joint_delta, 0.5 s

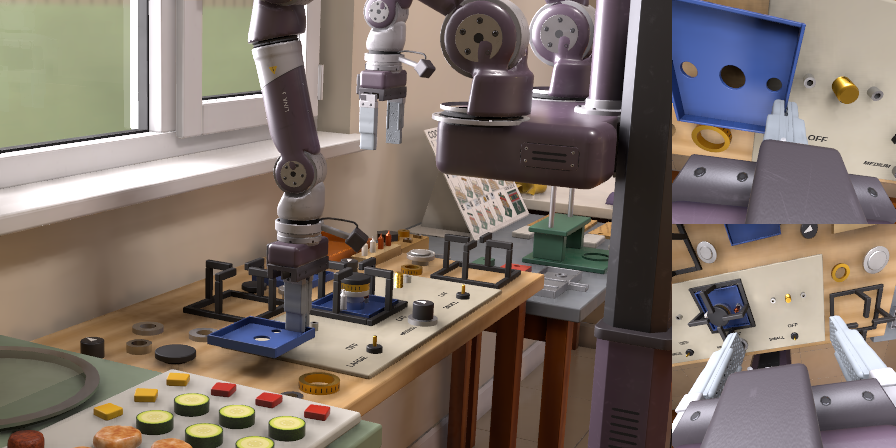R joints -3 18 20 118 0 25 4, 377 -169 273, 0 0 -100, 0 -100 0, 94. L joints 11 48 40 105 2 -13 -13, 306 239 52, -1 0 -100, 0 -100 0, 2. Torso joints 870. Base. Camera -433 1540 514, 45 -87 -21, -88 -47 3

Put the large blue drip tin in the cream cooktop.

R500500500500501500499500 L255479498508496516744498
